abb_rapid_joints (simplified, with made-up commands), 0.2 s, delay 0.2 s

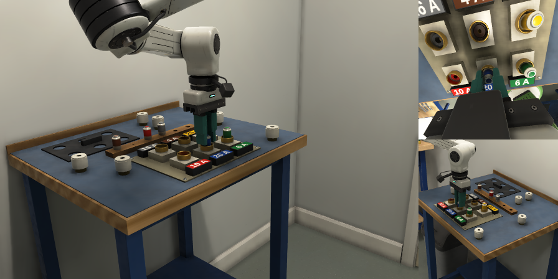R joints -43 74 121 132 -57 -79 -65, 539 -99 53, 0 0 -100, -53 -85 1, 20. Torso joints 527. Base. Camera 334 826 373, 20 -93 -32, -98 -20 -3
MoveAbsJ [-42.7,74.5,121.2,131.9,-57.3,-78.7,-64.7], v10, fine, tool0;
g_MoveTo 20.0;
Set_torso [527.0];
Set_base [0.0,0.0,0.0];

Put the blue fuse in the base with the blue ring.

g_MoveTo 35.5;
Set_base [0.1,0.2,0.0];
